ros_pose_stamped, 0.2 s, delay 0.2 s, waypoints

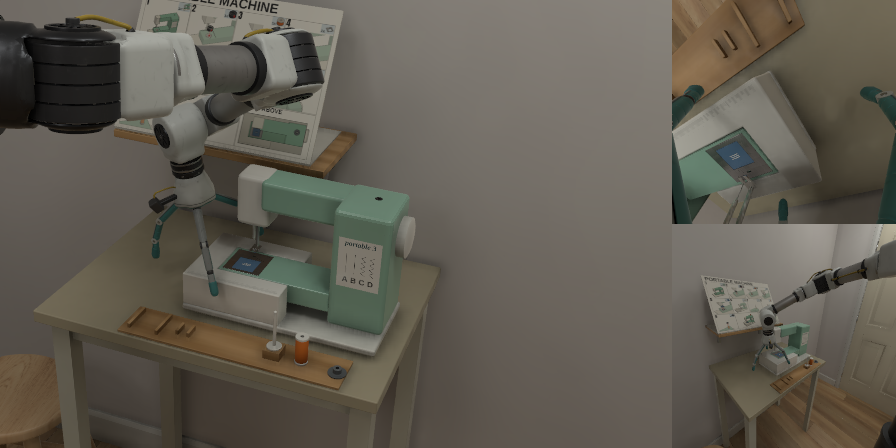R 552 -325 862, 2 -20 -98, 99 14 -1, 175, tips 0 -125 183, 104 60 184, -107 60 183. Base. Camera -945 -427 1757, 88 -8 -47, -6 -100 6
pose: {position: {x: 0.5516, y: -0.3248, z: 0.8619}, orientation: {x: 0.653, y: 0.750, z: -0.070, w: 0.072}}
gripper: {position: 0.1749}
thumb: {thumb_x: 0.0000, thumb_y: -0.1249, thumb_z: 0.1828}
index: {index_x: 0.1045, index_y: 0.0602, index_z: 0.1837}
middle: {middle_x: -0.1069, middle_y: 0.0600, middle_z: 0.1827}
base: {forward: 0.0000, left: 0.0000, turn_left: 0.000}

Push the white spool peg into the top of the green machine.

pose: {position: {x: 0.5356, y: -0.2538, z: 0.9019}, orientation: {x: 0.649, y: 0.755, z: -0.070, w: 0.071}}
thumb: {thumb_x: 0.0000, thumb_y: -0.1205, thumb_z: 0.1839}
index: {index_x: 0.1025, index_y: 0.0592, index_z: 0.1847}
middle: {middle_x: -0.1046, middle_y: 0.0601, middle_z: 0.1830}
base: {forward: -0.0001, left: 0.0006, turn_left: 0.000}
